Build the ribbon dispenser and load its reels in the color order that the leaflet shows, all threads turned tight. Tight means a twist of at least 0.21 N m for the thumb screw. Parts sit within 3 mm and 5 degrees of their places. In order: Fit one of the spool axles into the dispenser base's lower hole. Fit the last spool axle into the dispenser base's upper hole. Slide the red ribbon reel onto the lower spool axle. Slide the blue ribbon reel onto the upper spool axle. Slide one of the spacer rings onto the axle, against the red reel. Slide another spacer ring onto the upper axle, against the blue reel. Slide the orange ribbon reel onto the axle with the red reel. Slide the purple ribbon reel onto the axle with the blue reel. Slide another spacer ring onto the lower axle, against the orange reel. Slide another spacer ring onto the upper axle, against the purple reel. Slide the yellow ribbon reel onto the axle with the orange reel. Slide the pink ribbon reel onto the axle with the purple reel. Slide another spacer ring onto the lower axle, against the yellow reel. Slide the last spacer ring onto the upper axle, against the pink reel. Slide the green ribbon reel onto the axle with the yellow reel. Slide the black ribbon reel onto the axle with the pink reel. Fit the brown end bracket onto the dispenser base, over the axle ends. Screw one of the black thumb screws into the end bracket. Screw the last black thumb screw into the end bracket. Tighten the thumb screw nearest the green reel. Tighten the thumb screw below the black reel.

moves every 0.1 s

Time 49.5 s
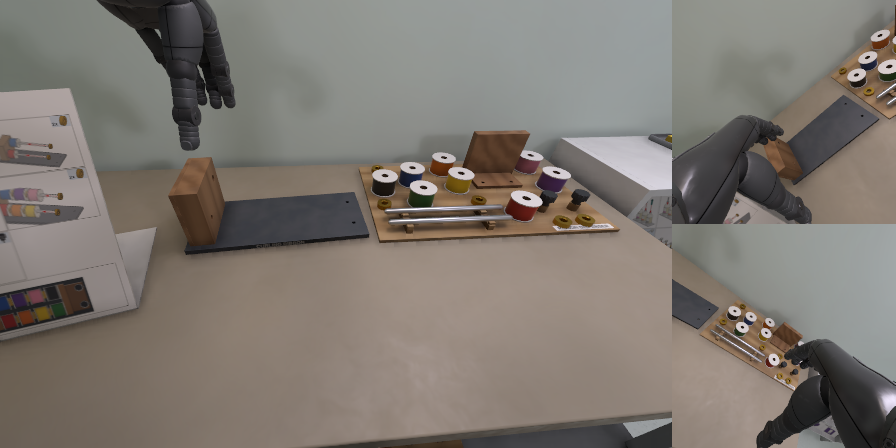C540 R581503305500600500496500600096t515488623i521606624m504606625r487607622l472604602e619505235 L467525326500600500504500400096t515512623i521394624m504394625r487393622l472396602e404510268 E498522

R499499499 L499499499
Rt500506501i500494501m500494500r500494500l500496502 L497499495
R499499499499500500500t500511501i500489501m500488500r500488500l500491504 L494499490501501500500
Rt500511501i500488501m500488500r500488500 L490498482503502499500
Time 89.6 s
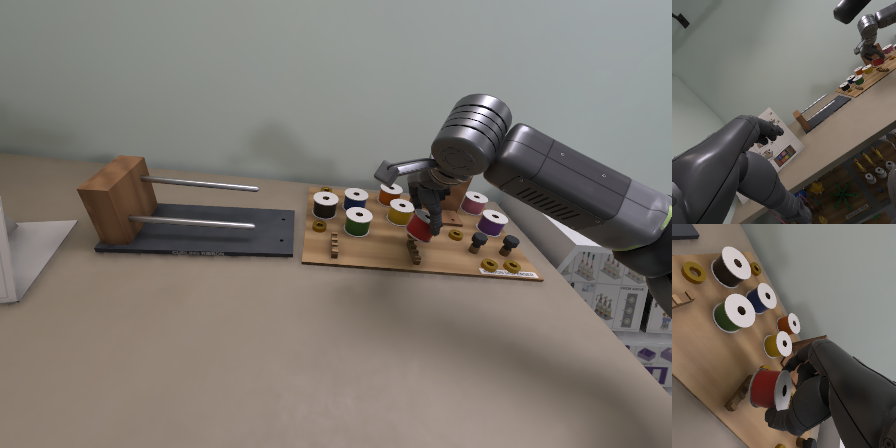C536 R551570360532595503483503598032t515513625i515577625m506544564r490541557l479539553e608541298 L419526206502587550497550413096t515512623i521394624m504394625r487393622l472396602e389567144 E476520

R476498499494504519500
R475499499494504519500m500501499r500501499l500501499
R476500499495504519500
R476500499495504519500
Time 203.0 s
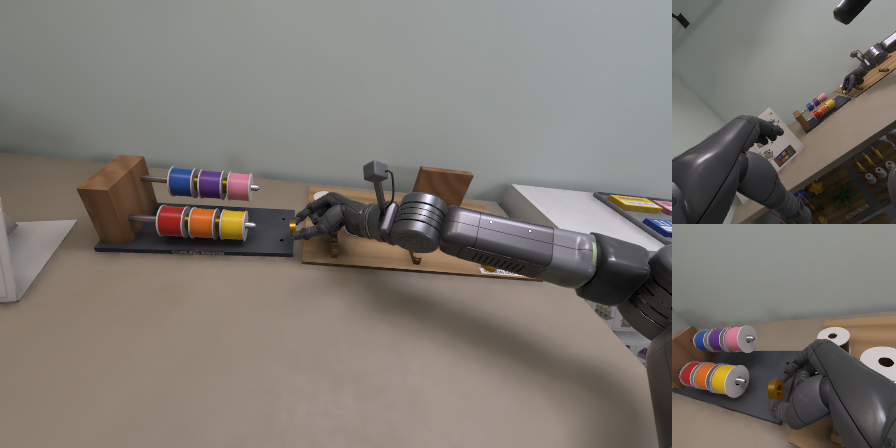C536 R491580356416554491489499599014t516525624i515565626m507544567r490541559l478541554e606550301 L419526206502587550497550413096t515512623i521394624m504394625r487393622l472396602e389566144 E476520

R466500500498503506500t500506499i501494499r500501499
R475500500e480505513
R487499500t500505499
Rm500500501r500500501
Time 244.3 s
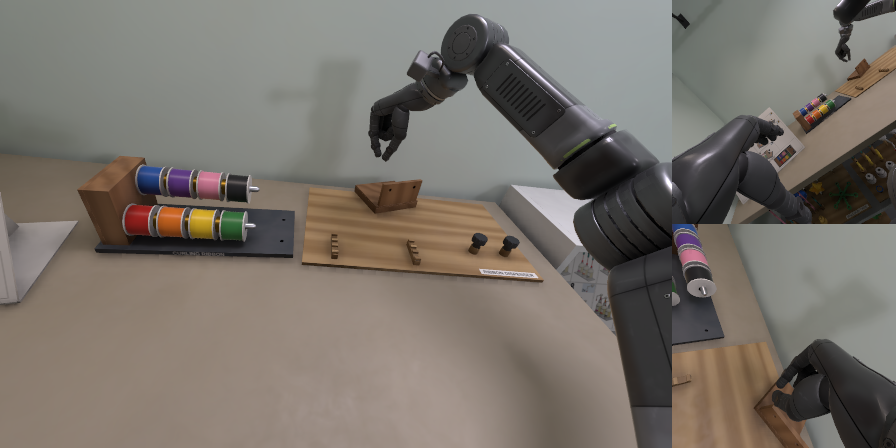C536 R530550386501600501431500573000t515537624i517555624m506543574r490540566l479539559e586531309 L419526206502587550497550413096t515512623i521394624m504394625r487393622l472396602e389567144 E476520

hold
Rt500497500i500503500
R504502501501502500500t500492500i499508500
R510505502501504501500t500487500i499514500
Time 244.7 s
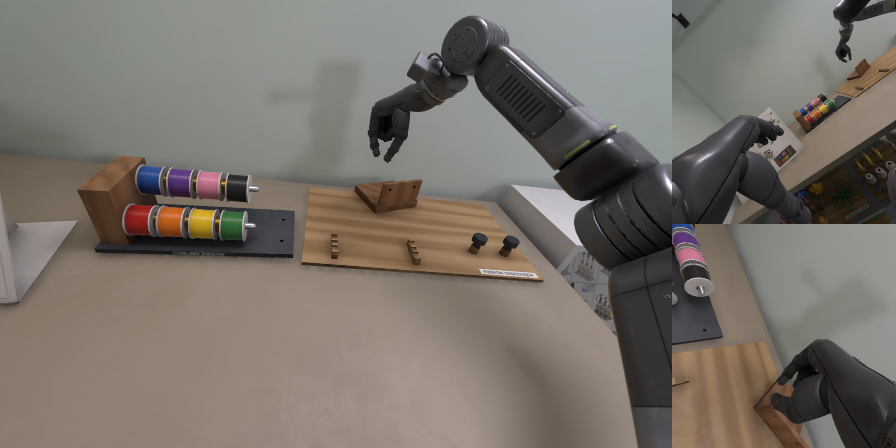C536 R531551386501600501433500574007t515531624i516563625m506543575r490540566l479539560e587532309 L419526206502587550497550413096t515512623i521394624m504394625r487393622l472396602e389567144 E476520

R516510505501507501500t500483500i499517500
R521513507502509502500t500483500i500517500
R525517509503511502500t500488500i500511500
R528519510503513502500
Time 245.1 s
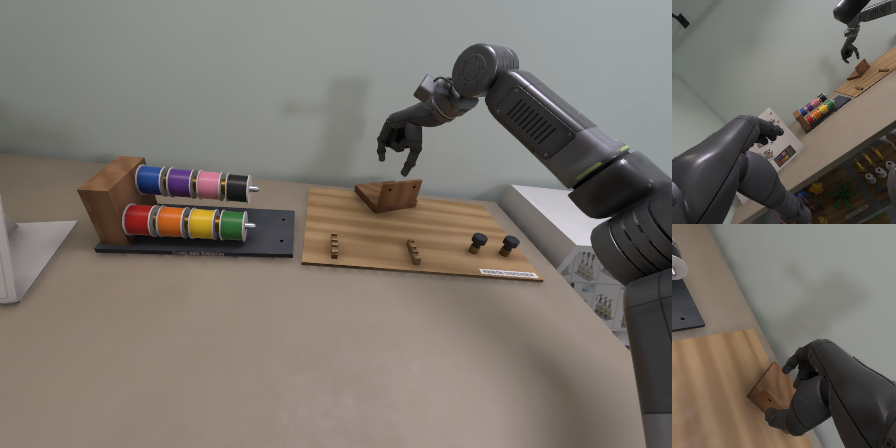C536 R540558390498600504444496582034t515513624i515581625m506543575r490540566l479539560e593535307 L419526206502587550497550413096t515512623i521394624m504394625r487393622l472396602e389567144 E476520

R528519509503513502500
R525516508502512502500
R520513507502510502500
R515510505502507501500
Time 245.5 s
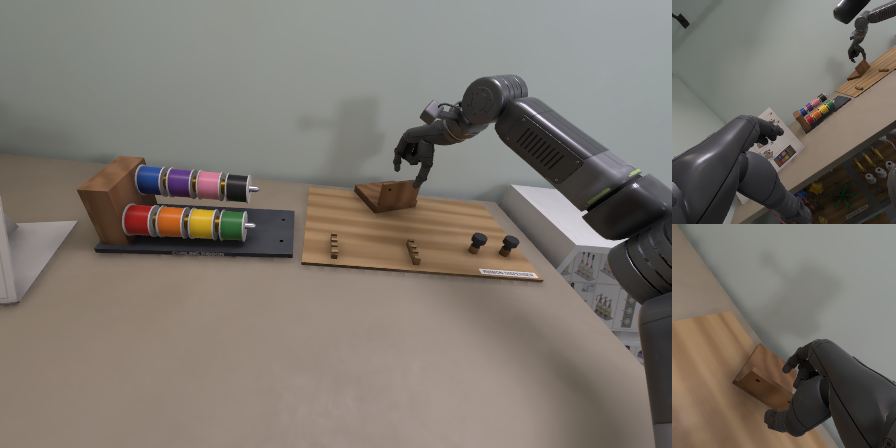C536 R549565393496600507458492590036t515511624i515582625m506543575r490540566l479539560e599540304 L419526206502587550497550413096t515512623i521394624m504394625r487393622l472396602e389567144 E476520

R509505503501504500500e505500496
R504501501
hold
hold
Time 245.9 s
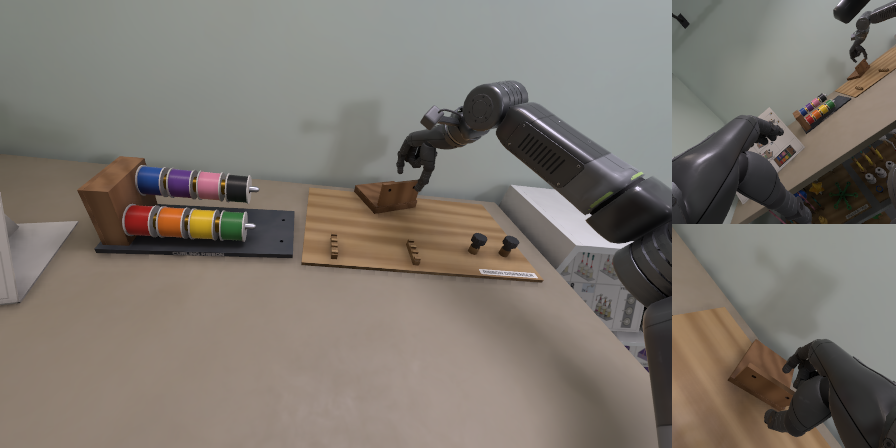C536 R550566394497600508460491591036t515511624i515582625m506543575r490540566l479539560e600540303 L419526206502587550497550413096t515512623i521394624m504394625r487393622l472396602e389567144 E476520

R501502499
R501504498
R501505498
R501505499
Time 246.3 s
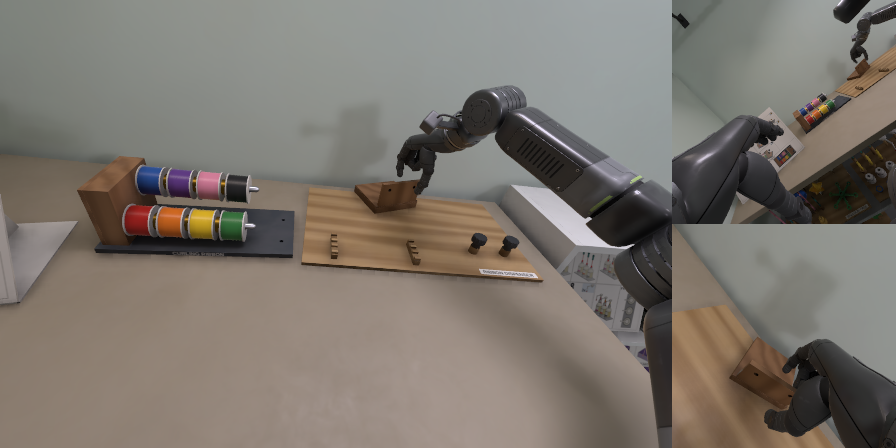C536 R551568394497600508460492591036t515511624i515582625m506543575r490540566l479539560e601541303 L419526206502587550497550413096t515512623i521394624m504394625r487393622l472396602e389567144 E476520

R501505499
R500505498
R501502497
R502500496
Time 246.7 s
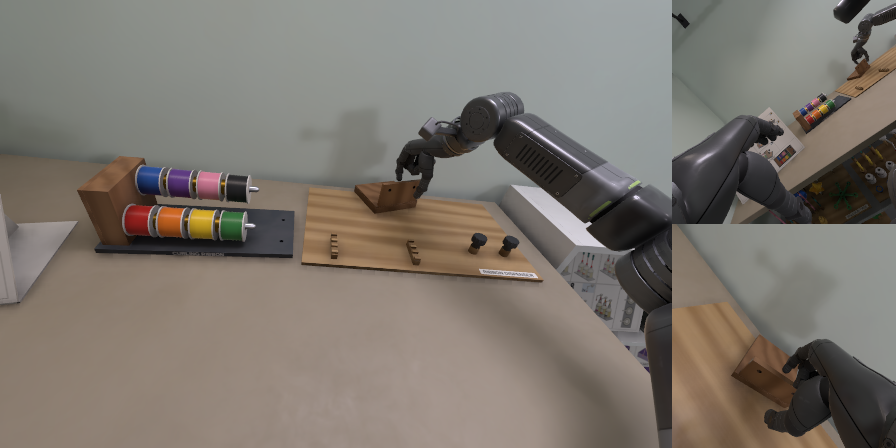C536 R551570393497600508460492591036t515511624i515582625m506543575r490540566l479539560e602542303 L419526206502587550497550413096t515512623i521394624m504394625r487393622l472396602e389567144 E476520

R503498495
R502499494
R502499494
R502500494
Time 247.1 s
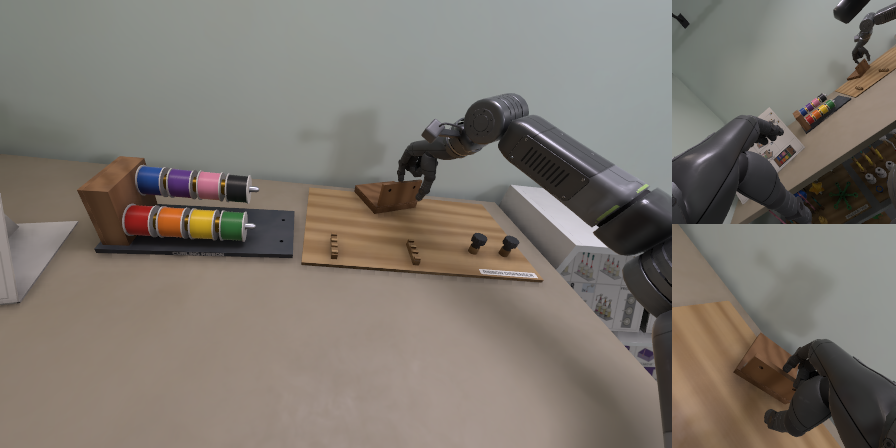C536 R552570391497600508460491591037t515511624i515583625m506543575r490540566l479539560e604542301 L419526206502587550497550413096t515512623i521394624m504394625r487393622l472396602e389567144 E476520

R503500494
R503500494
R504500493
R503500493i500498500
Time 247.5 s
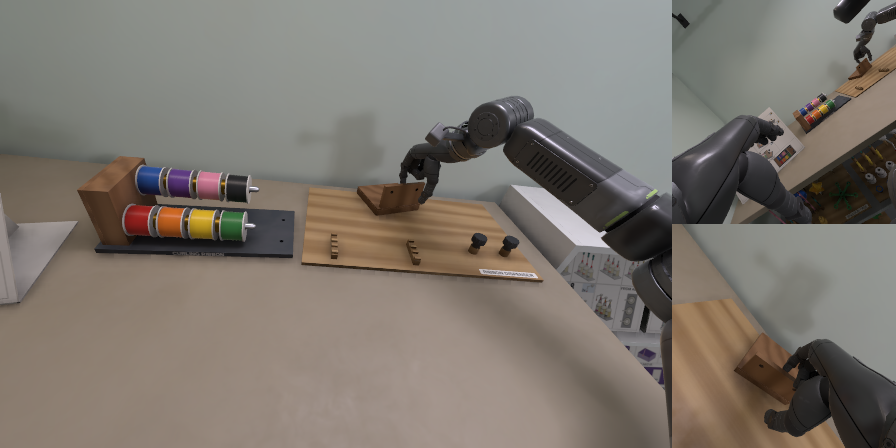C536 R553571389497600508460491591037t515511624i515583625m506543575r490540566l479539560e606543300 L419526206502587550497550413096t515512623i521394624m504394625r487393622l472396602e389567144 E476520

R503500493
R503501493
R504502492
R504502492
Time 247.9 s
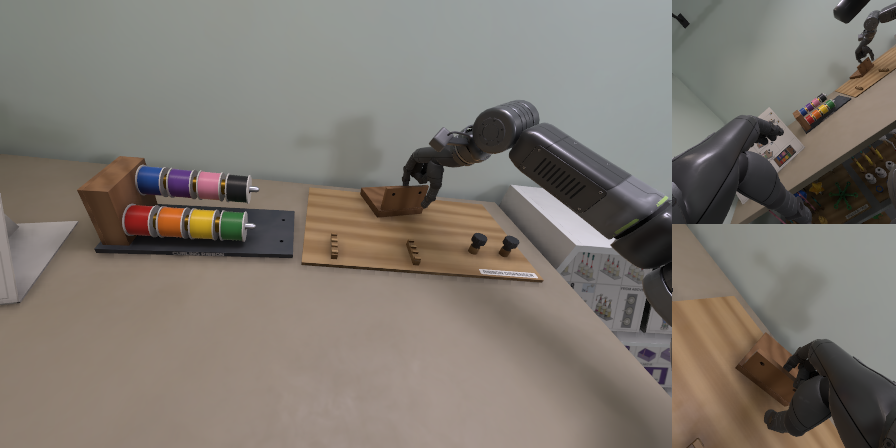C536 R554571386497600508460491591037t515511624i515583625m506543575r490540566l479539560e608543298 L419526206502587550497550413096t515512623i521394624m504394625r487393622l472396602e389567144 E476520

R503502491500500501500i500497501
R503503491
R504504491
R504504491
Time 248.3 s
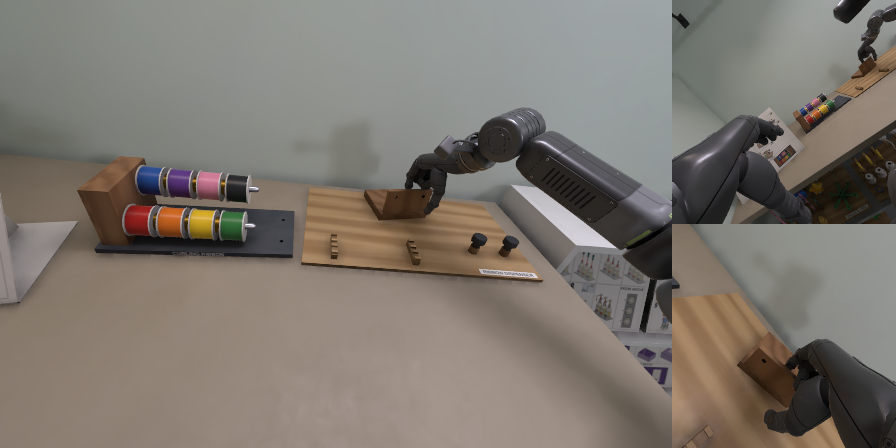C536 R555573383496600508460491591036t515511624i515582626m506543575r490540566l479539560e611545296 L419526206502587550497550413096t515512623i521394624m504394625r487393622l472396602e389567144 E476520

R504504491i500498499
R504505491
R504505492
R503506492i500499500
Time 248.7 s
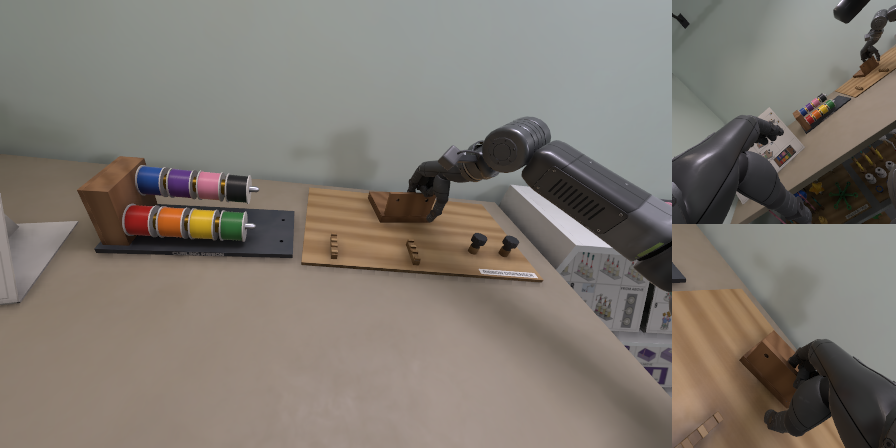C536 R557576380496600508460491591036t515511624i515581625m506543575r490540566l479539560e614546293 L419526206502587550497550413096t515512623i521394624m504394625r487393622l472396602e389567144 E476520

R503506492
R503507493
R503508493i500499500
R504511494
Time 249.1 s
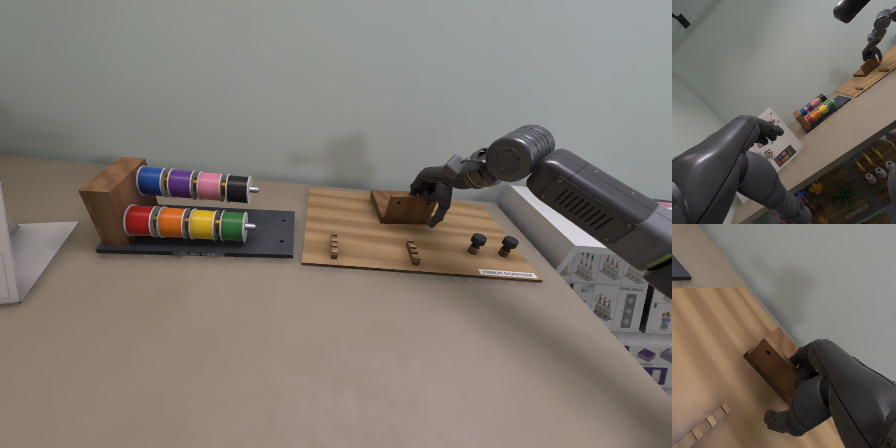C536 R557577378496599509460490591037t515511624i515583625m506543574r490540566l479539560e617548291 L419526206502587550497550413096t515512623i521394624m504394625r487393622l472396602e389567144 E476520

R504514494
R504516495
R505519496
R505521497i501496500
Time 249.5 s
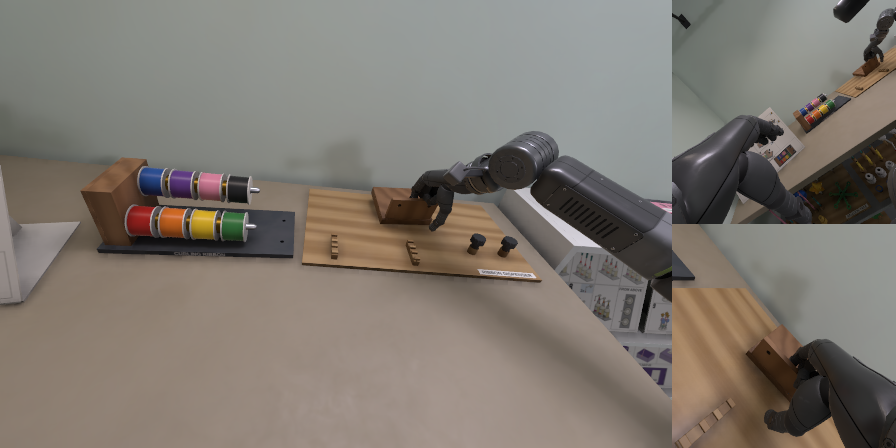C536 R558578377495599512460487591037t515511624i514585625m506543573r490540566l479539560e619549290 L419527206502587550497550413096t515512623i521394624m504394625r487393622l472396602e389567145 E476520

R505523498i501495500
R505524499
Ri501494500
hold
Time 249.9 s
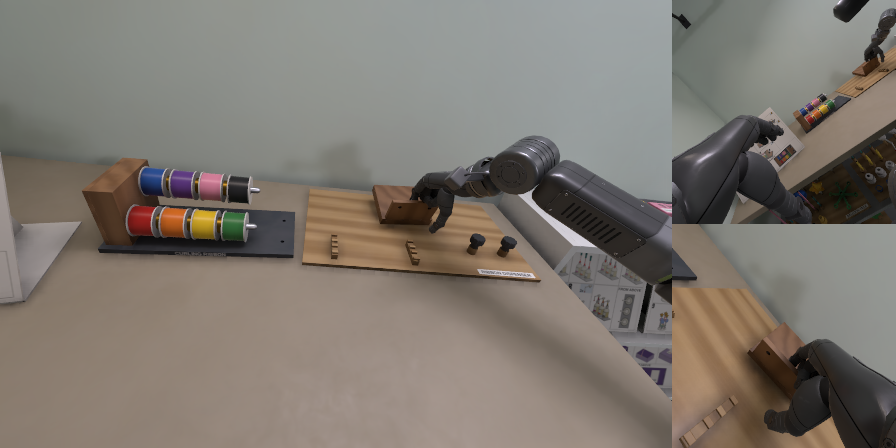C535 R558578377495599514459485590037t515511624i514584625m506542572r490540566l479539560e620549290 L419527207502587550497550413096t515512623i521394624m504394625r487393622l472396602e389567145 E476520

Ri501493500
Rm501501504
hold
R505519501i502493500m500502504
R505515502m500502505
R505511503i502492500
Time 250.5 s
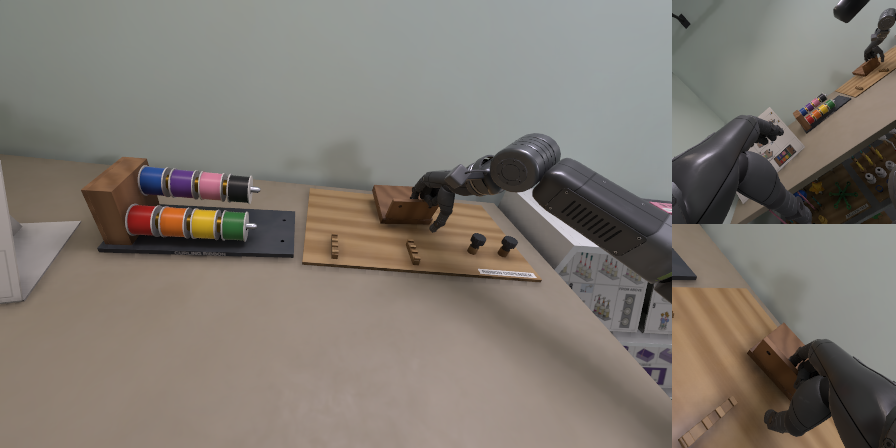C536 R558577376495599513459486590037t515511624i515584625m506543573r490540566l479539560e619549289 L419527207502587550497550413096t515512623i521394624m504394625r487393622l472396602e389567145 E476520

R505507503m500502505
R504505504m500502504
R503503505i501490500e497494503
R502502506
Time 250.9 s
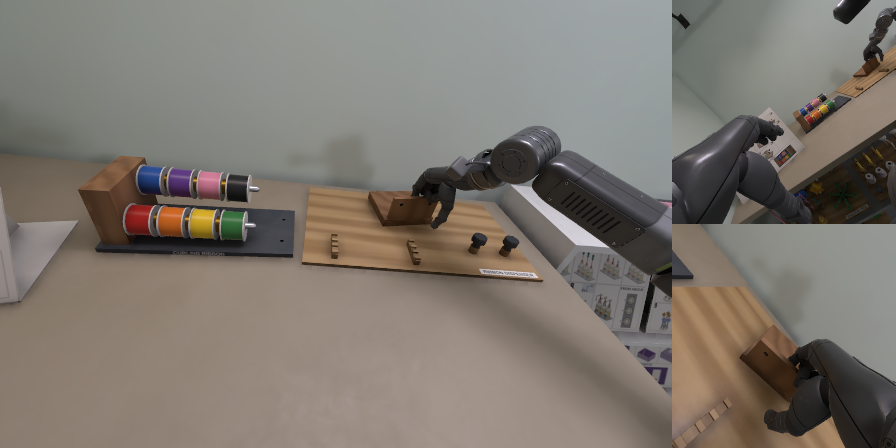C536 R558577377496599510460489591037t515511624i516582625m506544576r490540566l479539560e618548290 L419526206502587550497550413096t515512623i521394624m504394625r487393622l472396602e389567144 E476520

R501501506
R500500506497502499500
R498499505496503499500i499499500m500500501
R496498506493505498500i499501500
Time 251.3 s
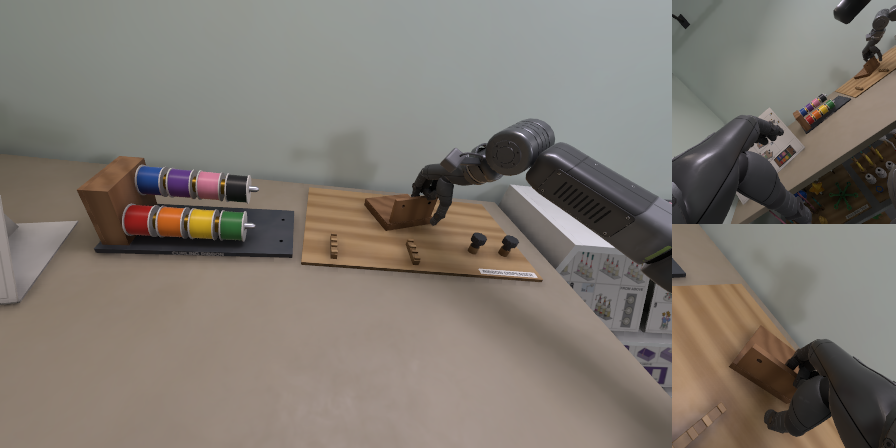C536 R558576379497600506462494592033t515511624i516576625m506544576r490540566l479539560e615546292 L419526206502587550497550413096t515512623i521394624m504394625r487393622l472396602e388567144 E476520

R494497507491507498500i499505500
R493495509489509497500i500506500m499500500
R492494510488510496500i500505500m500499498
R492493510488510496500m500499498
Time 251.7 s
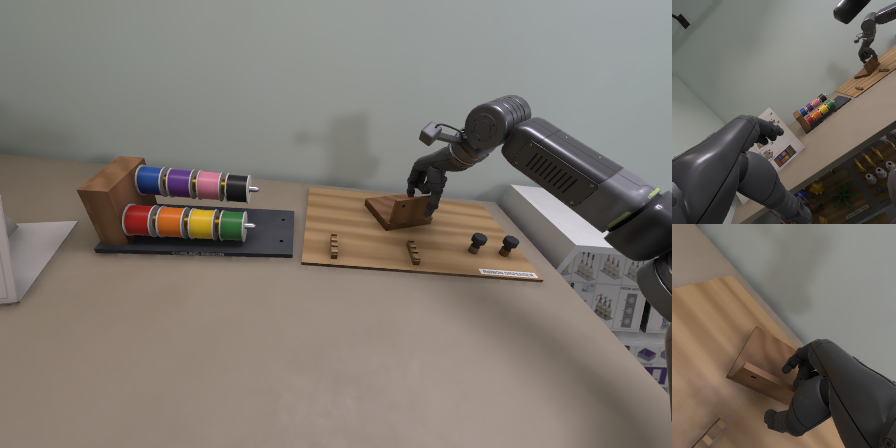C536 R556575382501600492473508596036t515511624i515581625m506544576r490540566l479539560e606542300 L419526206502587550497550413096t515512623i521394624m504394625r487393622l472396602e388567144 E476520

R492494509490510497500
R494495507492508497500
R496496505494506497500
R498497503496504498500
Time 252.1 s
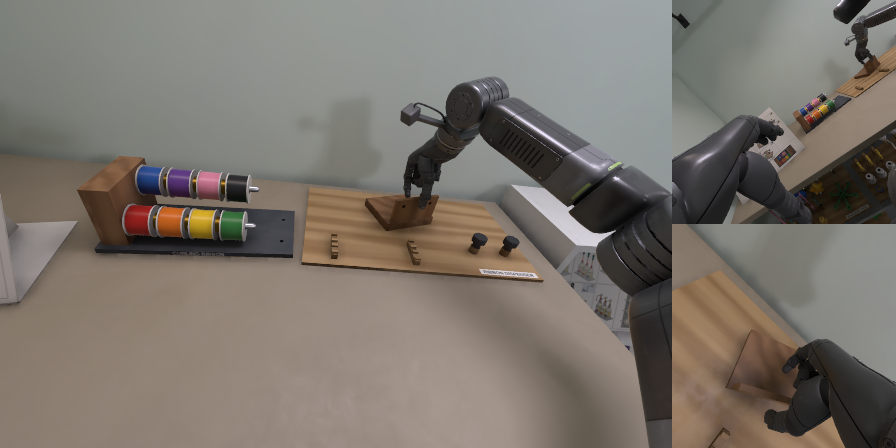C536 R553573384503597478486522596036t515511624i515582625m506543575r490540566l479539560e596538306 L419526206502587550497550413096t515512623i521394624m504394625r487393622l472396602e389567144 E476520

R499498501497502499500
R500499500499501500500
hold
hold
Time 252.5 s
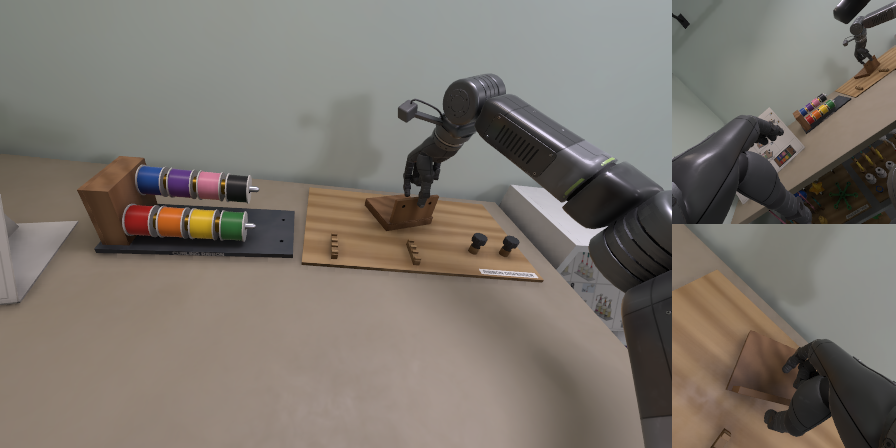C536 R553572385503597476487524596036t515511624i515582625m506543575r490540566l479539560e594537307 L419526206502587550497550413096t515512623i521394624m504394625r487393622l472396602e389567144 E476520

R500499499
R500499499500499500500t500503500i500497500
R501499497500495500500t500505500i500495500
R501500495500491500500t500505500
R501500494500489500500t500504500i500495500
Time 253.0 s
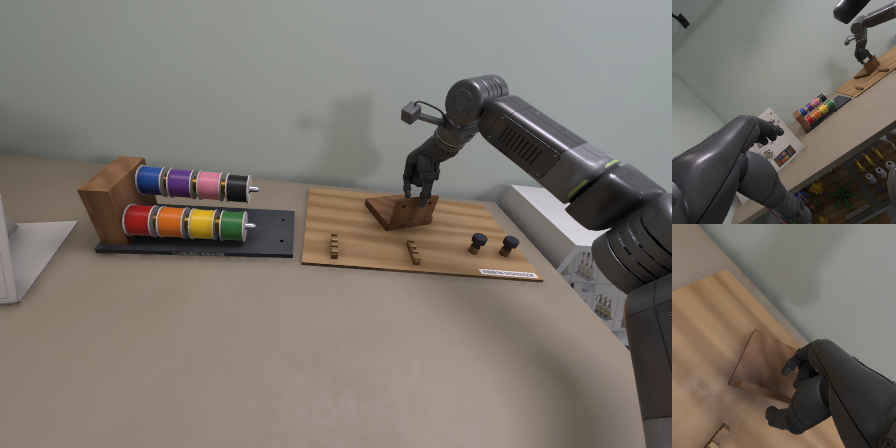C536 R553573384505597477479524595029t515516624i515578625m506543575r490540566l479539560e595538306 L419526206502587550497550413096t515512623i521394624m504394625r487393622l472396602e389567144 E476520

R501500494500489500500t500504500i500495500
R501499494500489500500t500504500i500495500
R501500494499490500500t500504500i500495500
R501499496499493500500t500504500i500495500
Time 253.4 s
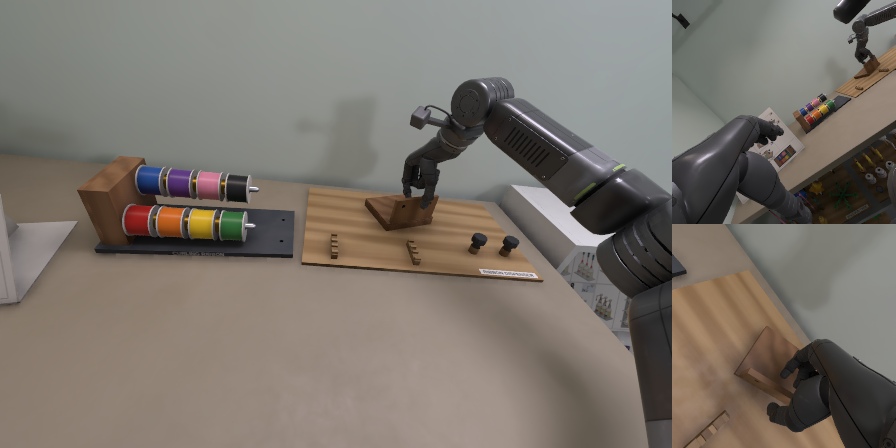C536 R553573382509597477465524590022t515520624i516571625m506543575r490540566l479539560e596539306 L419526206502587550497550413096t515512623i521394624m504394625r487393622l472396602e389567144 E476520

Rt500504500i500495500
Rt499504500i499495500
Rt499504500i499495500
Rt500505500i500495500
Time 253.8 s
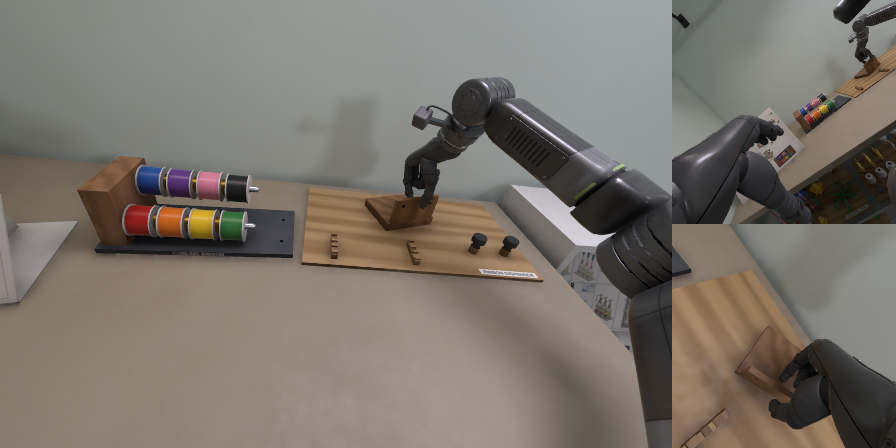C536 R554573382509597477464525590014t515525624i515565626m506543575r490540566l479539560e596539306 L419526206502587550497550413096t515512623i521394624m504394625r487393622l472396602e389567144 E476520

Rt500505500i500494500
Rt500505500i500494500
Rt500505500i501494500
Rt500505500i501494500
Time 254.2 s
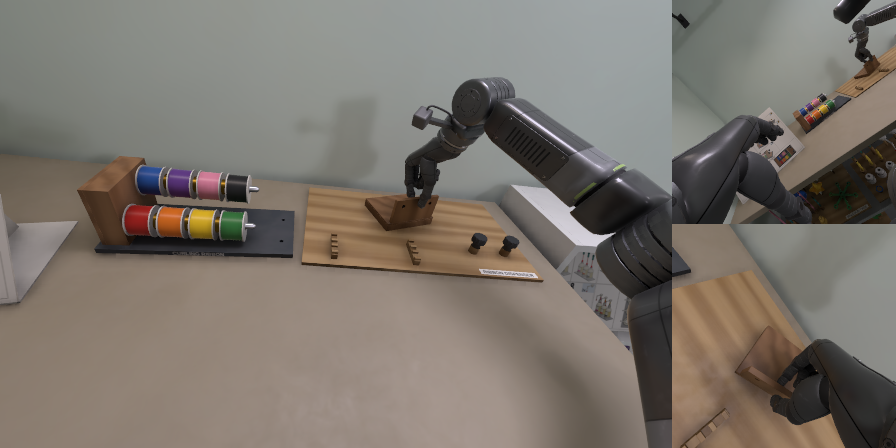C536 R553573382509597477464525590004t515531625i516558626m506543575r490540566l479539560e596539306 L419526206502587550497550413096t515512623i521394624m504394625r487393622l472396602e389567144 E476520

Rt500505500i501494500
Rt500505500
Rt500505500i500499499
Rt500504499i501494498m500500499
